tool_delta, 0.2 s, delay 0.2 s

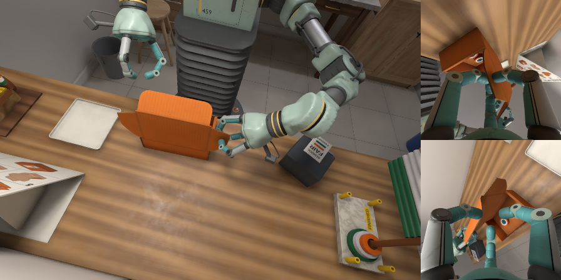R -142 396 388, 2 75 -66, 20 65 74, 33, tips 0 -24 132, 21 12 133, -21 12 132. L 79 493 280, -71 70 11, -15 0 -99, 1, tips 0 10 133, 6 -5 132, -6 -5 132. Base. Camera 633, 9 87 49, 99 -11 0

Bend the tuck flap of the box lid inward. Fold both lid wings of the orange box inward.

R558488521460461514499t500500499i500500500m499500500 L500500500500500500499t500492494i491506492m509506492 B500500500
